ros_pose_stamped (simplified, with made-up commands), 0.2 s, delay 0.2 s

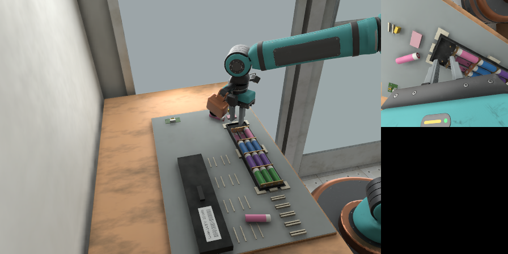R 438 -428 60, 0 0 -100, -33 94 0, 27. Camera 993 235 648, -39 -71 -58, -86 51 -6
pose: {position: {x: 0.4375, y: -0.4283, z: 0.0596}, orientation: {x: -0.167, y: 0.986, z: 0.001, w: 0.001}}
gripper: {position: 0.0266}

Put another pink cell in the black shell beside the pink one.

pose: {position: {x: 0.4467, y: -0.4815, z: 0.0601}, orientation: {x: 0.231, y: 0.973, z: -0.001, w: 0.001}}
